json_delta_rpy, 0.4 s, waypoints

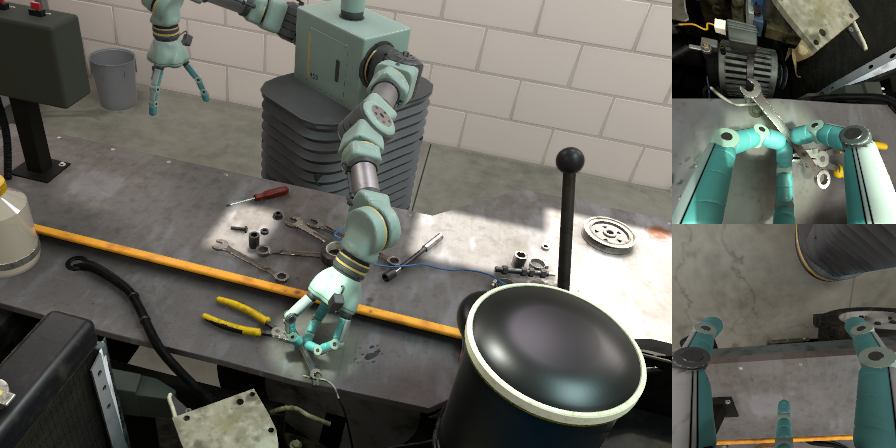R 508 -106 123, 0 0 -100, 0 100 0, 142, tips 0 -82 147, 71 41 147, -71 41 147. L 677 641 2, 62 6 -78, 74 -38 55, 4, tips 0 16 133, 6 -4 132, -7 -3 132. Camera 1146 1161 796, -56 -57 -60, -75 65 9

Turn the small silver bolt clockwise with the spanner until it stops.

{"right": {"position": {"x": -0.1, "y": -0.2, "z": -0.2}}, "left": {"position": {"x": 12.3, "y": -2.3, "z": -10.2}, "rotation": {"roll": 0.1, "pitch": -0.2, "yaw": 0.3}, "grip": 0.00, "thumb": {"thumb_x": 0.0, "thumb_y": -3.0, "thumb_z": -2.7}, "index": {"index_x": -3.7, "index_y": 2.5, "index_z": -2.6}, "middle": {"middle_x": 3.4, "middle_y": 1.1, "middle_z": -2.3}}}
